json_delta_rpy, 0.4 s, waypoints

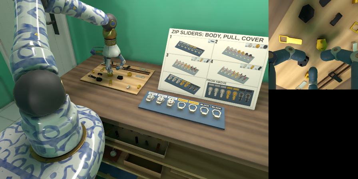R 551 89 52, 1 2 -100, 99 13 1, 32, tips 0 -24 132, 21 11 132, -21 12 132. Base. Camera -166 -344 496, 76 33 -57, 39 -92 -2

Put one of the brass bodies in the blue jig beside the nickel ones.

{"arm": {"position": {"x": 7.0, "y": 22.7, "z": -3.4}, "rotation": {"roll": -1.2, "pitch": 0.5, "yaw": 6.5}, "thumb": {"thumb_x": 0.0, "thumb_y": 0.1, "thumb_z": 0.0}, "index": {"index_x": 0.0, "index_y": 0.1, "index_z": -0.1}, "middle": {"middle_x": 0.1, "middle_y": 0.0, "middle_z": -0.1}}}
